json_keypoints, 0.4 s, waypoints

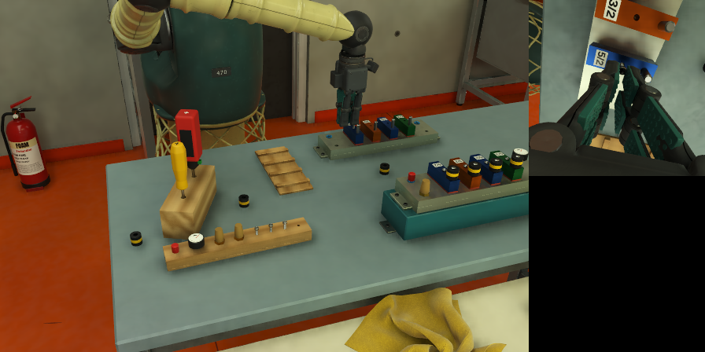R 559 250 92, 0 0 -100, 100 -3 0, 8. Base. Camera 1681 -320 677, -82 25 -52, 30 95 -2
{"arm": {"points": [559.3, 249.9, 212.2, 544.8, 250.1, 92.2, 572.6, 249.3, 92.1]}, "base": [0.0, 0.0, 0.000]}

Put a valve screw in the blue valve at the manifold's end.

{"arm": {"points": [559.8, 249.6, 198.1, 549.3, 249.8, 78.2, 569.3, 249.2, 78.1]}}
